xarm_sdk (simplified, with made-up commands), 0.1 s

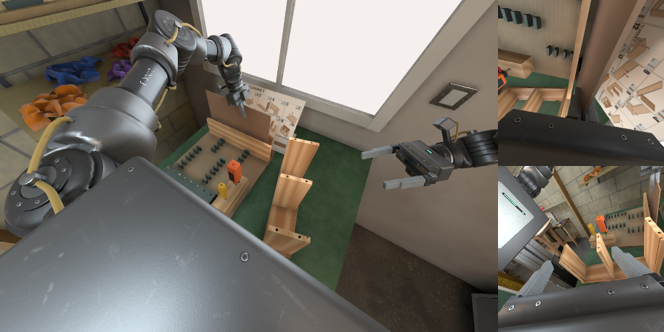R 502 -104 396, -54 77 -34, 84 47 -27, 110. L 642 421 249, 1 -34 -94, 100 3 0, 3. Base. Head 34 55. Camera 111 41 761, 47 32 -82, 56 -83 0
right.set_servo_cartesian([501.7, -103.9, 396.2, -141.5, -63.9, 83.4])
right.set_gripper_position(848)
left.set_servo_cartesian([642.0, 421.2, 248.6, 179.9, 19.8, 91.6])
left.set_gripper_position(22)
base.move(0.0, 0.0, 0.0)
head.move(33.9, 55.4)

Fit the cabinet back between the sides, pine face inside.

right.set_servo_cartesian([501.6, -105.1, 395.8, -141.6, -63.7, 83.6])
left.set_servo_cartesian([642.1, 421.3, 262.7, 179.4, 19.6, 91.5])
left.set_gripper_position(0)
base.move(0.1, 0.0, 0.0)
